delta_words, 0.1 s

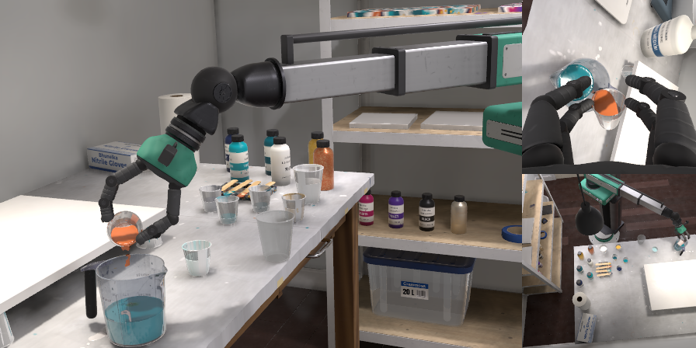R -222 328 976, -58 77 -27, -81 -59 5, 44, tips 18 -31 146, 18 30 146, -18 31 147, -18 -31 147. Camera 511, -1 26 97, 100 5 0

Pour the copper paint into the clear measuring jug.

R near 2 tipaway 4 ccw 6 tipleft 2 open 1i500500500m500484496r500515496
